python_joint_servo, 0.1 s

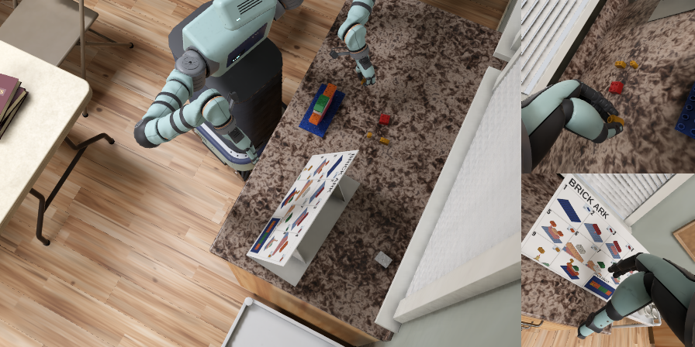R joints 108 90 -43 103 139 -127 86, 476 -314 292, 0 0 -100, 100 0 0, 81, tips 13 -10 103, 18 89 104, 3 90 105. L joints 112 83 -82 125 98 -82 91, 515 201 92, 2 1 -100, -100 8 -2, 8, tips 13 -27 104, 18 -47 105, 3 -47 105. Torso joints 164. Base. Camera 1010 -648 1870, -27 19 -95, 69 73 -5
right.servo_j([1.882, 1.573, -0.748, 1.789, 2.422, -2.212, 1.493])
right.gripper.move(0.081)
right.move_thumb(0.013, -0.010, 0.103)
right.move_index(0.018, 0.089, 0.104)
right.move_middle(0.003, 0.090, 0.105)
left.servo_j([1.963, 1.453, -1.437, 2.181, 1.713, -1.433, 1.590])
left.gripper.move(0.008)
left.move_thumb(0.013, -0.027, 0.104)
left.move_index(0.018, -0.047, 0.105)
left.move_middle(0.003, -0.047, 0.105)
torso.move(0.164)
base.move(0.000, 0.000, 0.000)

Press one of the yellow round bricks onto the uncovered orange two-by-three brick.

right.servo_j([1.881, 1.573, -0.747, 1.789, 2.421, -2.211, 1.492])
left.servo_j([2.047, 1.370, -1.438, 2.260, 1.779, -1.532, 1.767])
left.gripper.move(0.000)
left.move_thumb(0.014, -0.040, 0.099)
left.move_index(0.017, -0.039, 0.102)
left.move_middle(0.003, -0.042, 0.103)
